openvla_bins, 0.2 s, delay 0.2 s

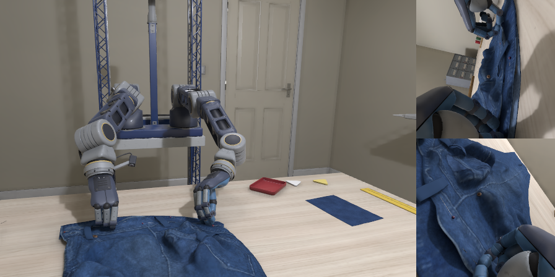R -217 199 622, -1 98 19, 43 18 -89, 0, tips 15 34 90, 16 44 92, 5 37 55, -8 34 50. L 0 187 647, 7 93 -36, 70 21 68, 4, tips 12 -31 105, 18 -48 106, 3 -48 106, -11 -48 102. Camera 325, 1 -98 -19

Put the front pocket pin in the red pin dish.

124 127 126 128 128 128 0 128 128 128 128 128 128 128 128 128 128 128 128 128 128 128 128 128 128 27 128 128 127 128 128 128 128 128 128 128 128 128
